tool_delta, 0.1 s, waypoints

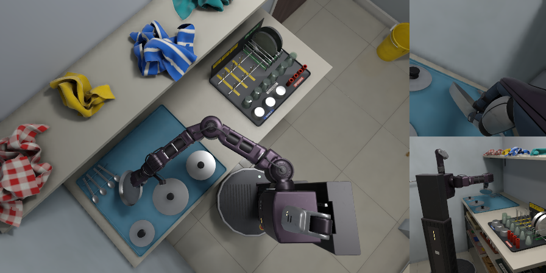R -289 1123 17, -9 98 -20, -89 -17 -41, 0, tips 15 38 102, 18 47 106, 3 44 105, -10 45 102, -23 51 91. Base. Camera 1290, 0 98 21, 100 0 0

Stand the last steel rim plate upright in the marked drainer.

R483448479499496505500t503530480i498473485m501492495r500498499l500500500 B500500500
